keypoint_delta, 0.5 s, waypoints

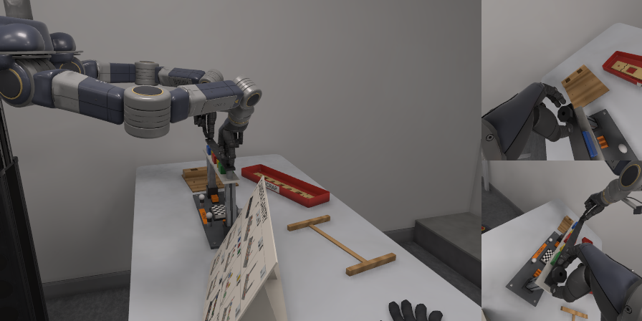R -43 315 1077, 0 100 0, -34 0 94, 44, tips 15 17 125, 24 76 125, 6 76 126, -10 40 66, -22 39 59. L -128 314 1416, 0 100 0, 33 0 -94, 44, tips 15 -17 125, 23 -76 125, 7 -76 125, -10 -40 66, -22 -39 60. Base. Camera 1340, -1 29 96, 100 2 0

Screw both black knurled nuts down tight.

R500500500493500516509500482t500509500i500490500m500489500r500500500l500500500 L501501500489500527511499475t500490500i500509500m500509500r500500500l500500500 B500500500
